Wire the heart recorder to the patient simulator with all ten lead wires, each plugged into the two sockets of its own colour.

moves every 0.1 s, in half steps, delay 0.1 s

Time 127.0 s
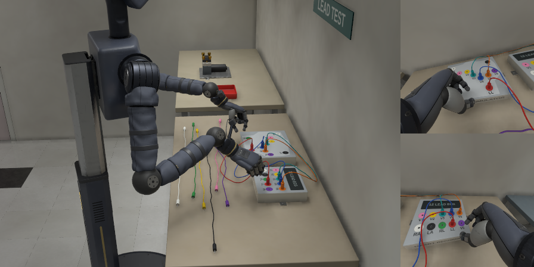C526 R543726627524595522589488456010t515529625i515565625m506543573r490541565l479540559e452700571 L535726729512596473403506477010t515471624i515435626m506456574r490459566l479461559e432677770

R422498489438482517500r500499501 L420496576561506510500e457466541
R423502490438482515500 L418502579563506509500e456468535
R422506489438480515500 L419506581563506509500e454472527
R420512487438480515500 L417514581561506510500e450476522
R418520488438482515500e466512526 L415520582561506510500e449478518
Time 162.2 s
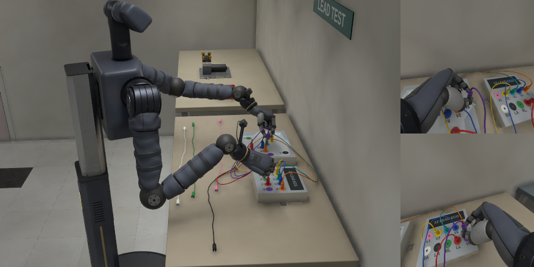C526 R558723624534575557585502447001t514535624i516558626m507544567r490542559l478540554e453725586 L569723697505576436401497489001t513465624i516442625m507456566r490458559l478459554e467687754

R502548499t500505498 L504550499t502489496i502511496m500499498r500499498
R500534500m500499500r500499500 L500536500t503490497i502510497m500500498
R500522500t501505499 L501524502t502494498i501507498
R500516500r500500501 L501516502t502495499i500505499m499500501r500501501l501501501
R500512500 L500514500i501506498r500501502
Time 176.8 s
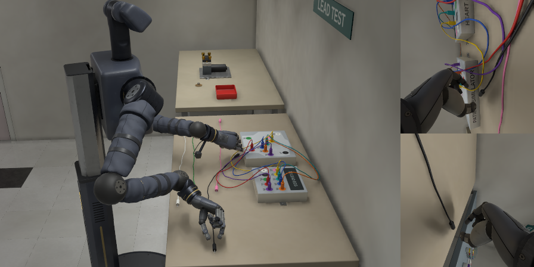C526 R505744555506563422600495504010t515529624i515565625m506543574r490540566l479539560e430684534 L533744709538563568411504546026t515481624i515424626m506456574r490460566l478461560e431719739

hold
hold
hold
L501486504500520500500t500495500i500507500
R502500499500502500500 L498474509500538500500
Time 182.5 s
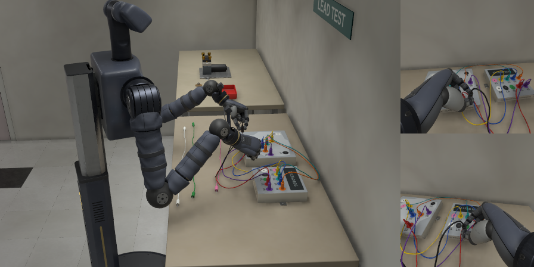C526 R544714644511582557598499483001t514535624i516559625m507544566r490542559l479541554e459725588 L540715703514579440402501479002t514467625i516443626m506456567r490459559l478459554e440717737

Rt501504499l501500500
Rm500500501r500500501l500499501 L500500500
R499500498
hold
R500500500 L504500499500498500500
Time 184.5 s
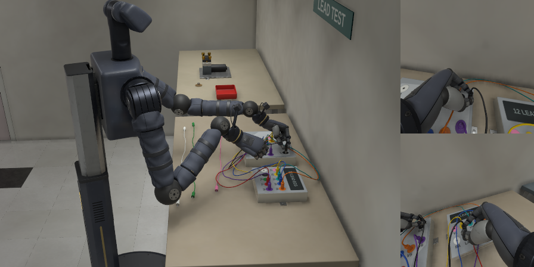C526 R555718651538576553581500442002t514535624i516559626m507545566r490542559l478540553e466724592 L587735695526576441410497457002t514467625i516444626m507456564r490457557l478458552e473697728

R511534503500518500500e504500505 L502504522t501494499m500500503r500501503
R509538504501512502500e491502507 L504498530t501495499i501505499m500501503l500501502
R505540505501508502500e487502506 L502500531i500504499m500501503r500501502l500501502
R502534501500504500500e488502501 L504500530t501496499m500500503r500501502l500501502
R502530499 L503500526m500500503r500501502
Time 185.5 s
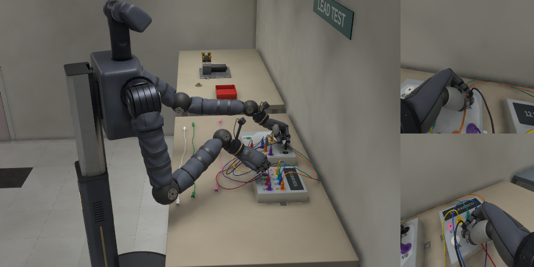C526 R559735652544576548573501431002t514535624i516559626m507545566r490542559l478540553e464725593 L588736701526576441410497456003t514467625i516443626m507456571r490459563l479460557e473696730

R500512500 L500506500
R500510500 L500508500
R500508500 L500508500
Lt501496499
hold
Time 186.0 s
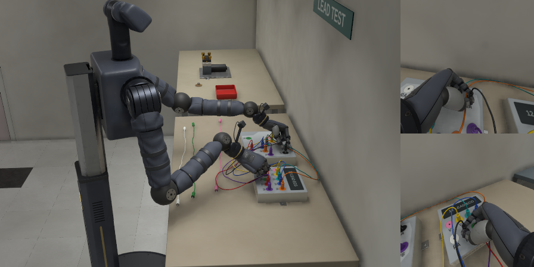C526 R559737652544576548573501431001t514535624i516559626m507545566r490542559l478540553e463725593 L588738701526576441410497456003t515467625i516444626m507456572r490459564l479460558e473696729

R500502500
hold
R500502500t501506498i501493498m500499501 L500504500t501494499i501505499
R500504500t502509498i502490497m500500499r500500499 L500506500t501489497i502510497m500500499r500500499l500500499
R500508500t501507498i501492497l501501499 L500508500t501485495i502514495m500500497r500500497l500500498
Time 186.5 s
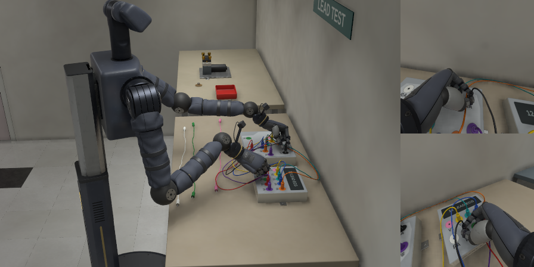C526 R559737652544576548573501431001t514535624i516559626m507544566r490542559l478540553e463725593 L588738701526576441410497456002t515467625i516444626m507456572r490459564l479460558e473696729

R500510500t501508498i501491497m500501498r500501498 L500510500t501481494i503518493
R500510500t501510497i501490497m500500498l500501498 L500510500t501480493i503520492m500500497r500500497l501499498
R501510502t502512496i502488496m500500498r500501498 L500512500m500500497r500500497l501499498
R501512502t501514495i502487495 L500514500m500500497l501499498
Rt501516495i502485495 Lm500500497r500499497l500500498
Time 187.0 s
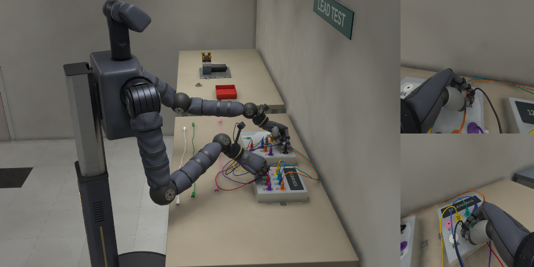C526 R558739652545576548573501431001t515536624i516558625m507545564r490543557l478541551e462725593 L587739702527576441410497456000t515466625i524446626m507456568r490459560l479460555e473696729

Rt502517494i503484494
Ri503484494 Li495517492m500500497r499499498l500500498
Ri503483493
Lm500499498
L503504497506500500500t503483495i494514494m500499500
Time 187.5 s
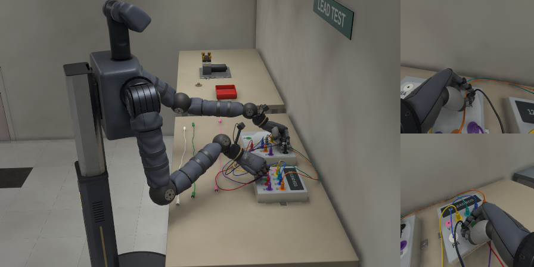C526 R558739652545576548573501431000t515536624i518558625m507545563r490543556l478541551e462725593 L587739702526576441410497456000t513465624i525447626m507456564r490458557l479459552e473696729

L504498491512500499500t503492498i493505497m500500505r500500503l501501503
L503494487516500498500t503500500i494496499m500500506r501502505l500501504
R502506499 L500494485518500499500t503503500i498493500m500502508r500501508l500501507
L501492489514500498500t503503500i498493500m500500507
Lm500500502
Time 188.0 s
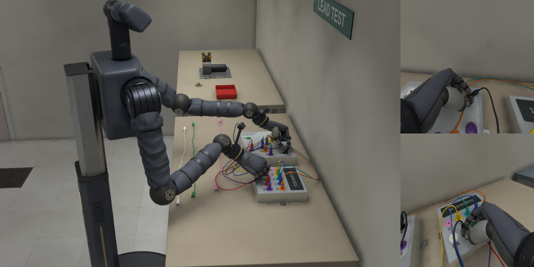C526 R558739652545576548573501431000t516536624i518558625m507545563r490543556l478541551e462725593 L587738699527582450410504457003t515466624i517441626m507457571r490460563l478461557e473696728

Li499498500m500500502r500500502
hold
hold
Lt500495500i501505500
Lt500495499i501505499r500500499
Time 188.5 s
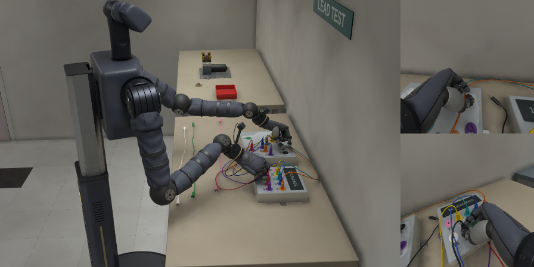C526 R558739652545576548573501431000t516536624i518558625m507545563r490543556l478541551e462725593 L588737699528583451410505457006t516468625i515438626m507457574r490460566l478461559e473697728

Lt500491497i501509497m500500498r500500497l501500498
Lt500499499i500502499m499499500r500500499l501500500
Lt500497499i501504499m500499500l501500500
Lt500494499i501506499m500500497r500499498l500500498
Lt500492498i501508498r500500497
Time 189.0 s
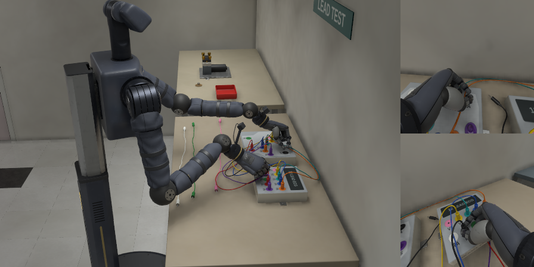C526 R558739652544576548573501431000t516536624i518558625m507545563r490543556l478541551e462725592 L588737699528583451410505457000t516462623i517446624m506456573r490460565l479461559e473697728

Lt499503502i499496502m500500502r500500501l500500501
Lt500502501i500498501m500500503l500500502
Lt500500501i500501500m500500501r500500501l501500500
Lt500502501i499498501m500500501r500500501l500500501
Lr500500501
Lt500502500
Li500499500
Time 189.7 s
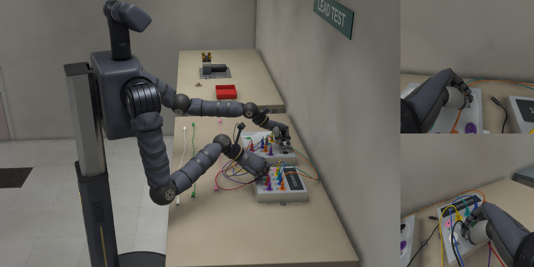C526 R558739652544576548573501431000t516536624i518558625m507545563r490543556l478541551e462725592 L588737699528583451410505457000t515463625i516444626m507457574r490460566l479461559e473697728

hold
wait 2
R500502500i501484494
R500500500t501511496i501490496m500500502r500499502l501500501
Rt500501499i499499499m500500506r500499504l501499503
R500498500t500495500i499504500m500497508r500499506l501498505
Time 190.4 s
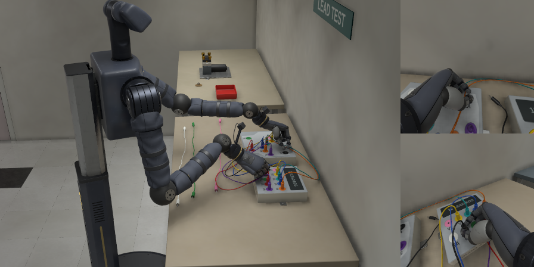C526 R558739651544576548573501431000t515536624i517558625m507545564r490542557l478541552e462725593 L588738699528583451410505457000t515463624i516443626m507457574r490460566l478461559e473697728

R501490502t499495500i498505500m499499509r500499504
R502482501498500501500t500495501i498505500m499500507e515498502
R502478501496500501500t500498500i499502500m499502505r500500502l500500502e524496497
R501478502494500502500m500501503r500500502e526494495
R501486502m500501502r500500502l500500502e516496498
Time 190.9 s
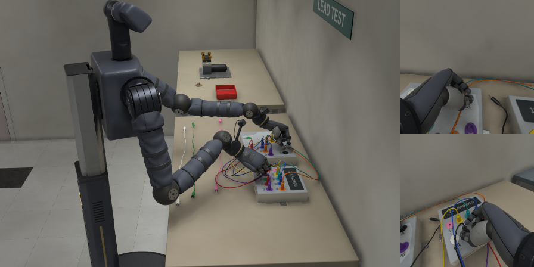C526 R559735652544577546572500431008t515530624i515564625m506544575r490541563l478539557e464725592 L588738699528583451410505457000t515463624i516443626m507457574r490460566l478461559e473697728

Rr500500502l500500502e506498498
Rm500500499
Rl501500501
Rr500499501
Rt500503500i500496500m500500499
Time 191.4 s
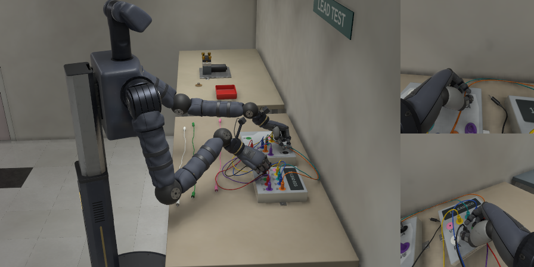C526 R559734652543578545573500431008t515531624i515563625m506544575r490541565l479539559e466724592 L588738699528583451410505457000t515463624i516443626m507457574r490460566l478461559e473697728

hold
Ri500495500
R500498500t500503500i501496500
Rt500503500
hold
R500500500t500501500i500497499
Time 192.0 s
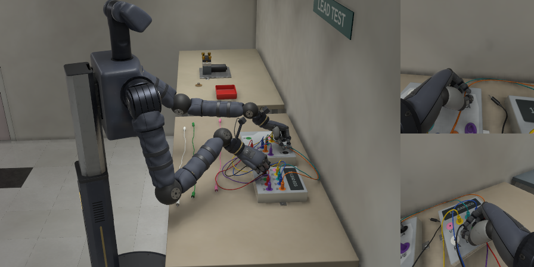C526 R559734652543578545573500431001t515535624i516557625m506544575r490540566l479539559e467724592 L588738699528583451410505457000t515463624i516443626m507457574r490460566l478461559e473697728

Rt500506498i501491497m500500498r500500498l500500499
Rt500501500i500498500m500499500r500500501l500499500
Rt501507498i501493498m500500498r500500499l500500499
Rt501513496i502488495m500500497r500500497l500500497
Rt501515495i502486494m500500497r500500497l501500497
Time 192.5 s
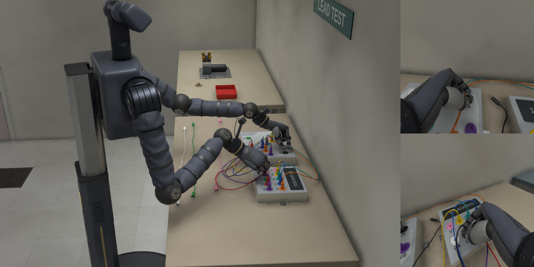C526 R559734652543578545573500431000t515537624i516554625m506544572r490540564l479539558e467724592 L588738699528583451410505457000t515463624i516443626m507457574r490460566l478461559e473697728

Rt501513496i502487495m500500497r500500497l501501497
R500502500t501512496i502489496m500500497r500500497l501501498
R500504500t501511496m500500497l500500498
R500506500t501509497i502490497m500500497r500500497l500500498
R500510500t501508497i502492497m500500497r500501497l500500498
R500514500t501507498i501493497m500500497l500501498
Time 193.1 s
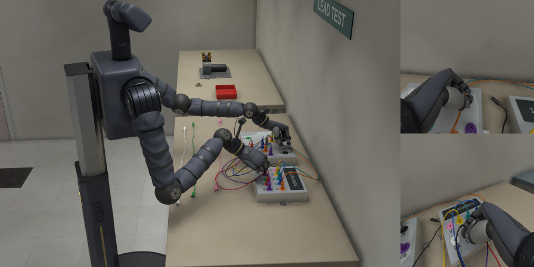C526 R559734652544578546573500431000t515538624i517554625m506544568r490540560l479540554e466724592 L588737699528583451410505457000t515463624i516443626m507457574r490460566l478461559e473697728

R499520498t500505499i500495498m500500497
R499524498m500501498r499502499l500501499
R499528498t499509497i501491497
R499530498t499509497
R500528500i501493498m500500499r500501499l500501499
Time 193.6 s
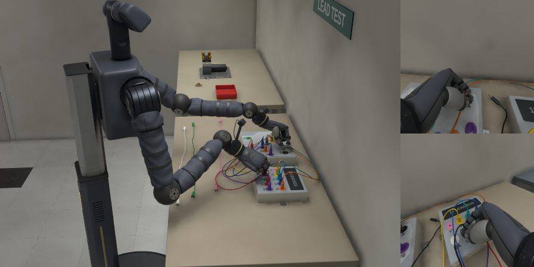C526 R559736652545577546573499431000t517537624i517554625m506545564r490542557l478541552e465724592 L587737699528583451410505457000t515463624i516443626m507457574r490460566l478461559e473696728

R498524501t499507498
Rt498507498
Rt498506498i500494498
Rt498505499i500495499m500500501r500500501l501499501
R498520501i500496499m500500502r500499501 Lt500504500i499496500
R500508500t498502499i500500499r500499502l501498502 L502498499t500508500i499492499
R500494500t498496500i499506500m500501504r500498506l501498503 L502496499
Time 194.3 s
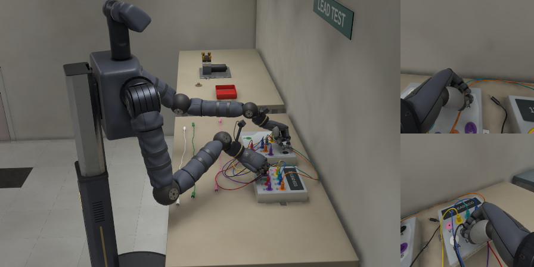C526 R559737652545577546573499431000t518537624i517554625m506545564r490542557l479541552e465724592 L587737699528583451410505457001t515465624i516442626m507457574r490460566l478461559e473697728

R502490499t497493500i498510500m500499504r500499504l500499504 L502496501i499495500
R499488498t498492500i498510500m500499508l500499503 L499492502
R488472487t499495500m500498505r500500502l500500502e503498487 L490474509502502501500
R478454473500498500500i500503500m500499504l500500502e498496471 L482456516507504502500
R474442459502490499500m500500502r500500502e494490450 L477444513518514503500
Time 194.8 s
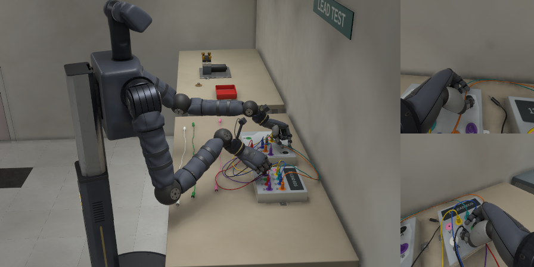C526 R558733650543578545572500431010t515529624i515564625m506544572r490541562l478539556e466724591 L587735700527583452410505457010t515471624i515435625m507457574r490460566l478461559e472697729

R471440450503480497500r500500502l500500502e492484427 L472440506531526506500
R473446441505476496500r500500502e487476410 L472446495542534509500
R475456439506474498500l501500502 L472458487546538510500
R475466441506472498500r500499501 L472468483546538510500
R475476441505472496500 L470476483544538510500
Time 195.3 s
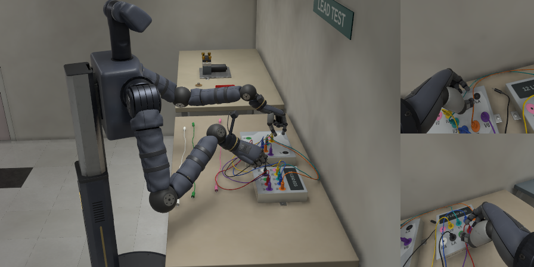C526 R551719637537575555583500444010t515529624i515565625m506544574r490541565l478539559e463719572 L579721702514596474402509482010t515471624i515435625m507457574r490460566l478461559e474691738

R473484441505474496500 L469484484544536510500
R473494441505474496500 L467492486544536510500
R474508445505476496500 L470500488542534509500e512474507
R478518452504480499500 L475508491536528509500
R485528467502486499500 L482516497522520506500
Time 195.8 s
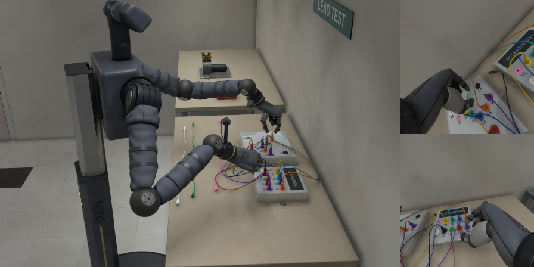C526 R543716622524572565594499466011t515529624i515565625m506544574r490540566l479539560e451702545 L571718699503599513402500517010t515471624i515435625m507457574r490460566l478461559e478683739

R490532480502492499500 L489522497511512503500
R495524491 L494516500504504501500
hold
L500500500500500500500
hold
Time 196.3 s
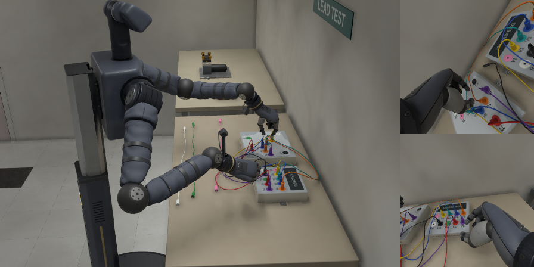C526 R540721617519571568596500473011t515529624i515565625m506544574r490540566l479539560e445696540 L568721699502597524404495527010t515471624i515435625m507457574r490460566l478461559e478683740

R500500500 B501500499
B508500489
B520499471
R504502499 B530499455
L510506497 B533499453
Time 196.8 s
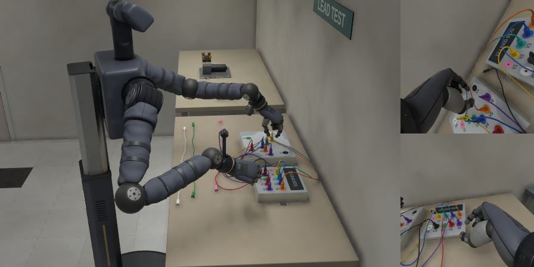C526 R542721612524571567595499467011t515529624i515565625m506544574r490540566l479539560e444696540 L574720692504597524405496532010t515471624i515435625m507457574r490460566l478461559e485683738

B528499461
B516500477
hold
L489492505
hold
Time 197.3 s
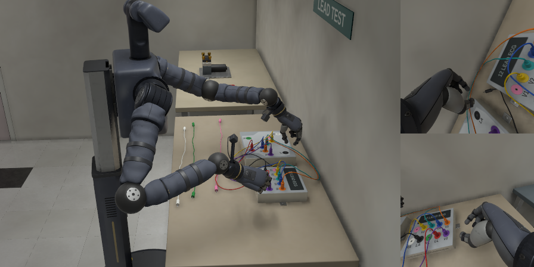C526 R549721602529571564591500459011t515529624i515565625m506544574r490540566l479539560e443696540 L588721679505597524409495541010t515471624i515435625m507457574r490460566l478461559e506683732

hold
R506504500
hold
hold
R502476485 L501502498t500501500i500499500
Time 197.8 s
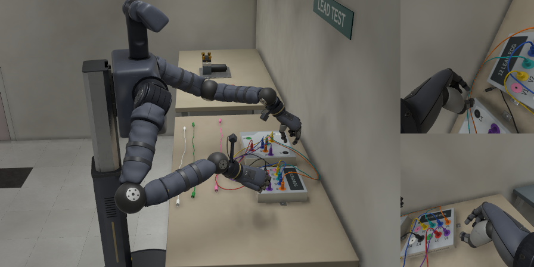C526 R549721603529571564591500459011t515529624i515565625m506544574r490540566l479539560e443696541 L588721680505597524409495541010t515471624i515435625m507457574r490460566l478461559e505683733

R513456465 L511510495
R521444442 L520520490
R524444429 L523528487
R522466438 L520550488
R516494454 L513572494
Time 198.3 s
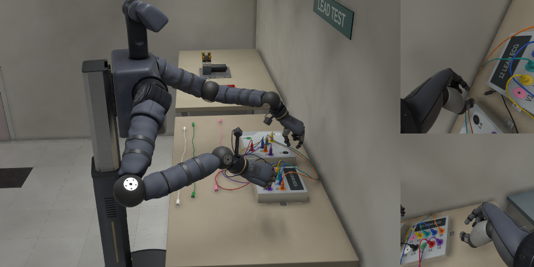C526 R553710590529571564591500459011t515529624i515565625m506544574r490540566l479539560e445685532 L592726677505597524409495541011t515472624i515435625m507456574r490460566l478461559e506683729

R509510475 L508572498
R504512491 L504556499
R499508498 L500530500
L498510501
hold
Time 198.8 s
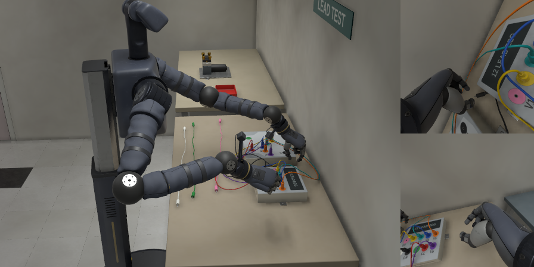C526 R554711585529571564591500459011t515529624i515565625m506544574r490540566l479539560e444681530 L593740677505597524409495541011t515472624i515435625m507456574r490460566l478461559e505687723

hold
L500522500500496500500
L500546500
L498552501500498500500
R500500500 L500542500
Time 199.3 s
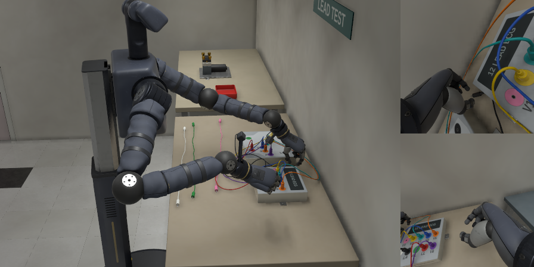C526 R554711585529571564591500459011t515529624i515565625m506544574r490540566l479539560e444681530 L593748677505597524408495539011t515472624i515435625m507456574r490460566l478461559e504689721

L500532500e500502494
L500524500e503496497
L501514502
hold
hold
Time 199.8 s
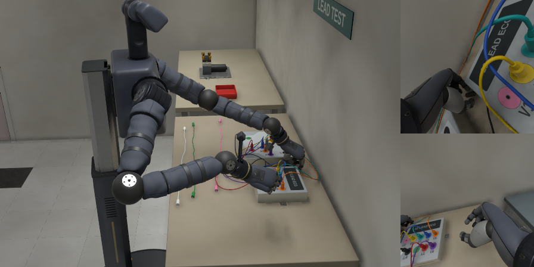C526 R554711585529571564591500459011t515529624i515565625m506544574r490540566l479539560e444681530 L593753677505597524408496539011t515472624i515436625m507457574r490460566l478461559e504689720

L498502501t500496500i500504500
hold
Lt500496500i501505500
L498502501t500496500i501506500
hold
Lt500497500
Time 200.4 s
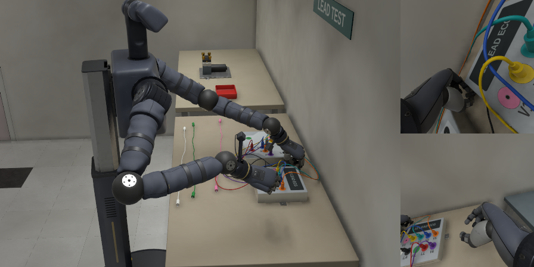C526 R554711585529571564591500459011t515529624i515565625m506544574r490540566l479539560e444681530 L593753677505597524408496539004t515467624i516440626m507457574r490460566l478461559e504689720

Lt500499500i500503499
L498498501t501495498i501507497m500500499r500500499l500500499
L498484501t501491497i502511496m500500497r500500497l501500497
L500462500t501489496i502511496
L501442502t501494498i501505498m500500497r500500497
